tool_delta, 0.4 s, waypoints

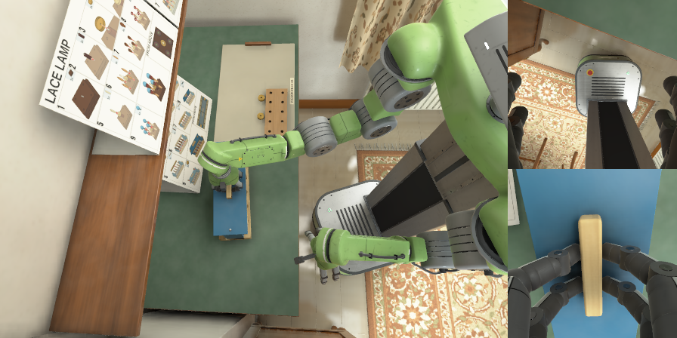R -172 1061 324, 0 100 0, 100 0 3, 13, tips 18 -15 146, 18 14 146, -18 15 146, -18 -14 146. L 121 1035 84, -1 100 0, -27 0 96, 126, tips 18 74 147, 18 -74 147, -18 -74 147, -18 74 147. Base. Camera 1213, -8 94 33, 100 8 0

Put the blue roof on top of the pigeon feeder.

R500500501500500500515t500493500i500509500m500508500r500492500 L500500500500500500500 B500500500
